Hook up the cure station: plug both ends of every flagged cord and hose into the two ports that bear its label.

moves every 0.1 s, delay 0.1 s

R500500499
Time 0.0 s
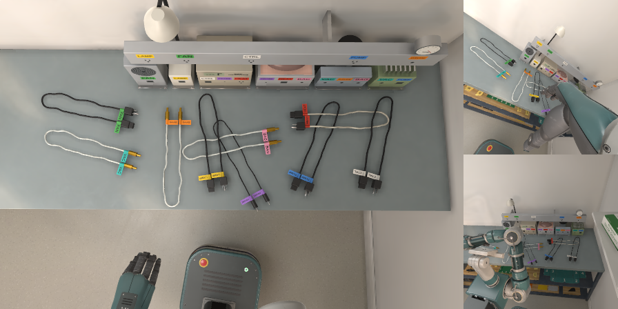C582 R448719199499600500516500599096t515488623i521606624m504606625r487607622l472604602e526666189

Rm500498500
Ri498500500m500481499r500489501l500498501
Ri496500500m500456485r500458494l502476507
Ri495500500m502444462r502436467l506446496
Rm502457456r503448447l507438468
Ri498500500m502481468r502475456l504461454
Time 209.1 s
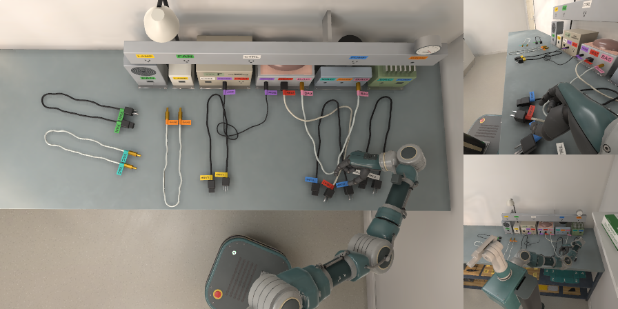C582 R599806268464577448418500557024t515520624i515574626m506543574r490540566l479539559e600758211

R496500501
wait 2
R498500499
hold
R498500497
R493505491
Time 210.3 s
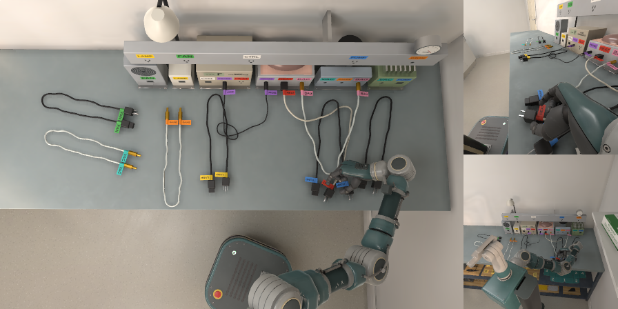C582 R593814260462576448418497556024t515520624i515574626m506543574r490540566l479539559e599765201

R496511496
R498504499
R499500499
hold
Rt500503500i500497500
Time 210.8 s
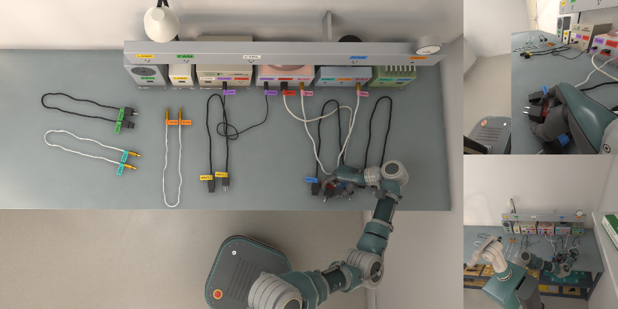C582 R591819258461576448418497556024t515520624i515574626m506543574r490540566l479539559e597768200

Rt500505500i500494500
hold
Rt500504500i500494500
Rt500504500i500494500
Ri500494500
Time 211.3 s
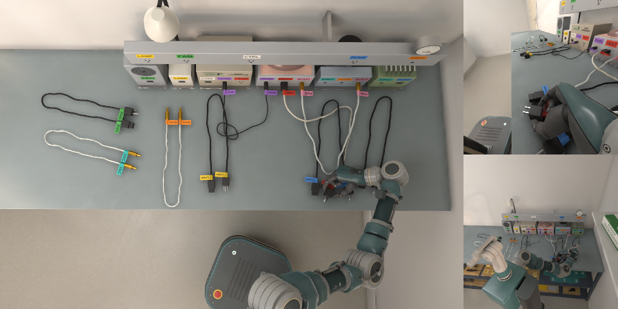C582 R591819257461576448418497556016t515525624i515568626m506543574r490540566l479539559e597768200

Rt500504500i500494500
Rt500501500i500497499
Rt501513496i502486495m500500498r500500499l500501499
Rt502526491i504474489m500500497r500500497l500500497
R498499499t504535485i506467484l501500497
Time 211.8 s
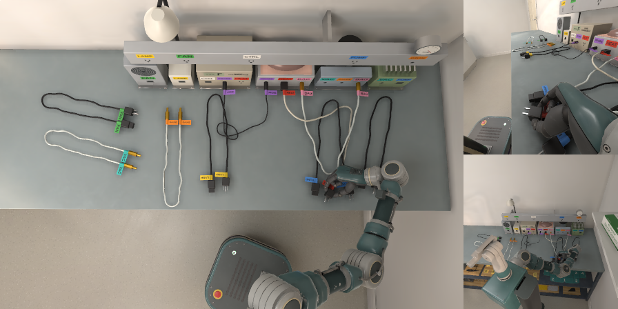C582 R591819257461576448418497556011t515527624i516563625m506544573r490540565l479539559e597768200

R497492494t504534486m500500497r500500497l501500497
R495486486500499499500t504534486m500500497r500500497l501501497
R492486472m500500497
R489490461500498499500m500500497r500500497l500500498
R488495455499497499500m500500497r499500497l500500498
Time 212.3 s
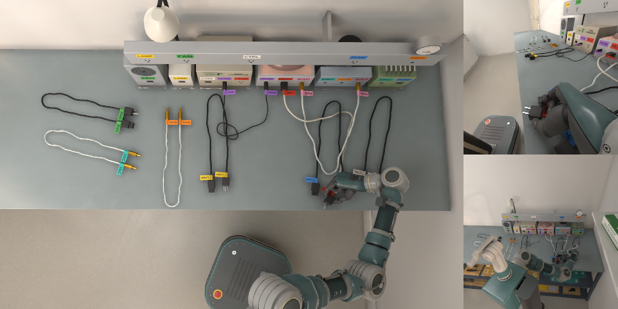C582 R589814249463576447417498555010t515528624i516563625m506544569r491540561l479540554e598767192

R488498456499497499500
R489499463499498499500m500500497r500501498l500501498
R492499473
R495499486m500500497r500501499l500501499
R498499495
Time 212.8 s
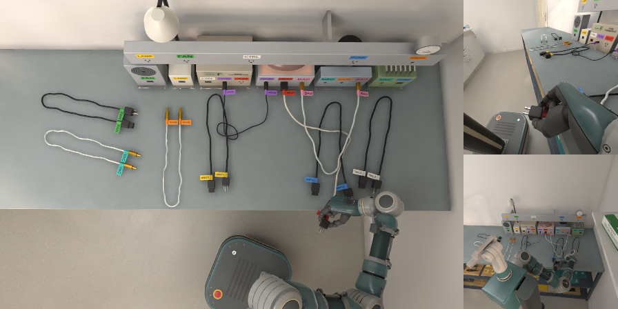C582 R585813230467577445415500552010t515528624i516563625m506544565r491541558l479541552e596768171

Rm500501498r499501499l500501499
hold
hold
Rr500502499
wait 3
R491499499500504500500
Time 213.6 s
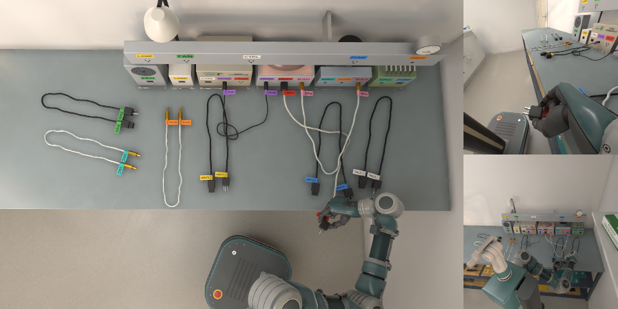C582 R585813230466576445415500552010t515528624i516563625m506545563r490543556l478542551e596768170

R482498499500508499500
R473498500501513499500e495497479
R468497503501516500500e499489476
R468495506500518500500e501486477
R469494510500518500500e502485481
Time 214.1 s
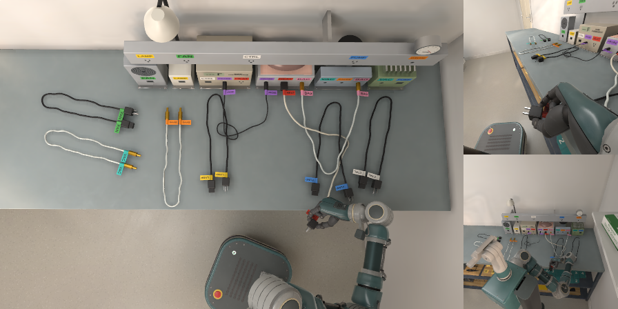C582 R573812231457577453427500568010t515528624i516563625m506545563r490543556l478542551e594766162

R470493513501518501500e504483484
R471493515501518501500e505482487
R474495517500519500500e506482491
R476496519500518500500e506485495
R479497518501516500500e503492498
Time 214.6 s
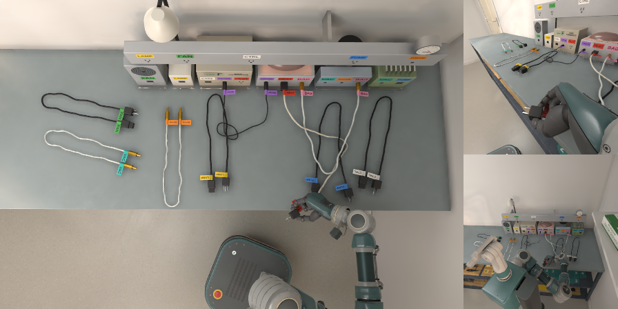C582 R558809240444577470453500588010t515528624i516563625m506545563r490543556l478542551e596757154

R483498515501514500500e501496498
R490498509
R496499502500503500500
hold
R499500499
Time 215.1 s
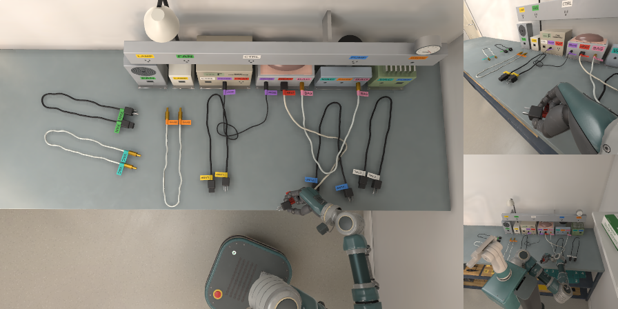C582 R552809245439577479468500595010t515528624i516563625m506545563r490543556l478542551e597755153

R497499501501501500500
R492498507500506500500
R486496514500511500500
R481496519500515500500
R478497522500517500500
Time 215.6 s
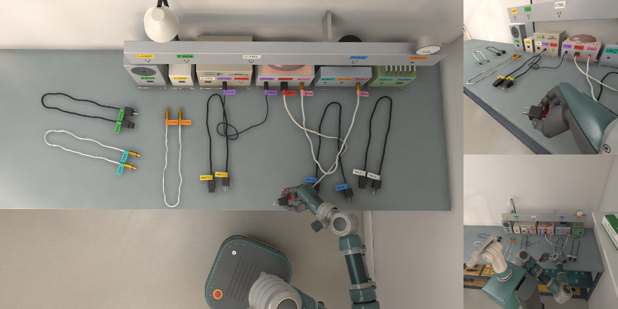C582 R548808250437577487479500598010t515528624i516563625m506545563r490543556l478542551e597755153

R477497523500518500500e506500512
R477498523500518500500e505504514
R477499523500518500500e495519512
R476500523500519500500e481536508
R477500523501519500500e472545508
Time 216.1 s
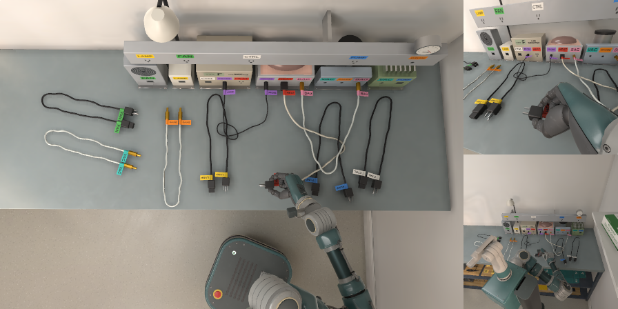C582 R536807263436577507511500599010t515528624i516563625m506545563r490543556l478542551e597759159

R479500524501519500500e469545511
R483501525500519500500e470541516
R486501525499520500500e472535521
R489500525500519499500e476529525
R490499526500519499500e479525529
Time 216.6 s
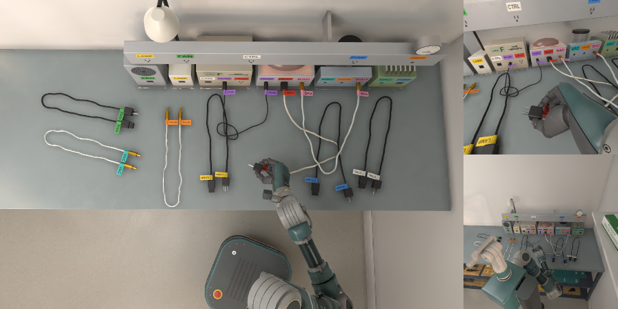C582 R527807277442576528545501589010t515528624i516563625m506545563r490543556l478542551e582781166

R490500526500519500500e481522533
R489500526500519500500e482519537
R489500526500518499500e484515540
R489500526500518499500e485511543
R490500526500518500500e481511543
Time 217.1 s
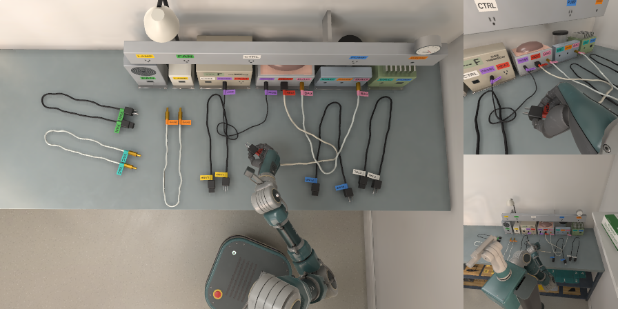C582 R522808294457577548574500567010t515528624i516563625m506545563r490543556l478542551e570793188

R490500526500519500500e470513539
R489500526500519500500
R488500526500518500500
R489500526499518500500
R489499526499518500500e460503535
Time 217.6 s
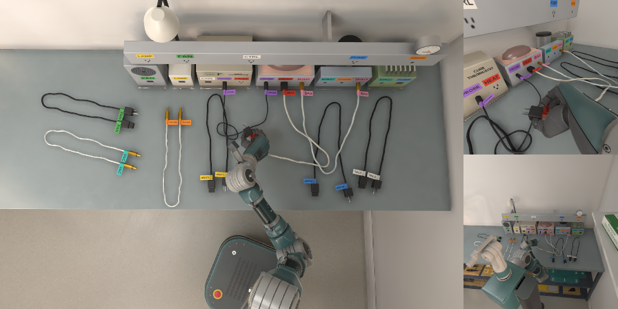C582 R517808308473577558591501541010t515528624i516563625m506545563r490543556l478542551e555799203

R489500526500518500500t505534485i506468485e461499535
R490500527500518500500e461496534
R489499527500518500500e460492534
R489500528500518500500
R491503533500516500500
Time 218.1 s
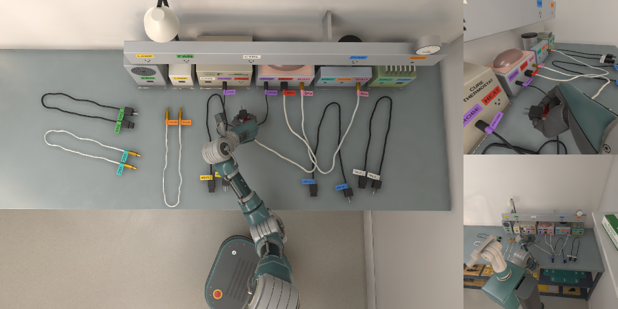C582 R513808323494577564600501508010t515529624i515563625m506545563r490543556l478542551e533798221

R493505538500512500500
R497505535500507500500
R499505527
R500503514
hold
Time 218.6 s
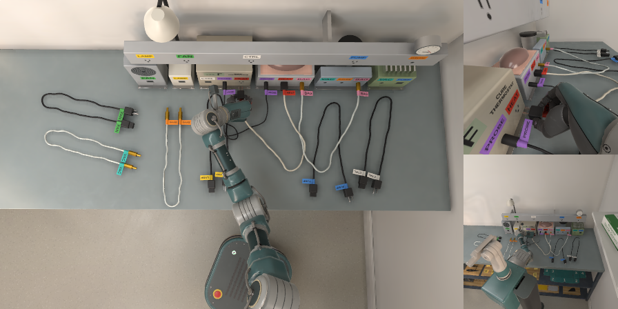C582 R510811341505577563600500492010t515529624i515563625m506545563r490543556l478542551e519788237

hold
hold
R501499499
hold
R502498499
hold
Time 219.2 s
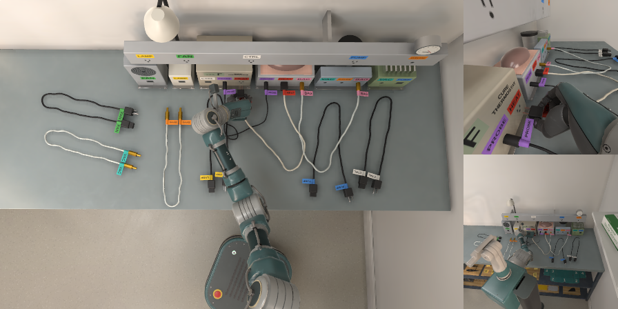C582 R510811341504577563600501493010t514529624i515563625m506545563r490543556l478542551e518788238

hold
hold
R502499502
R503499506
R502498506
R500498504t508533486
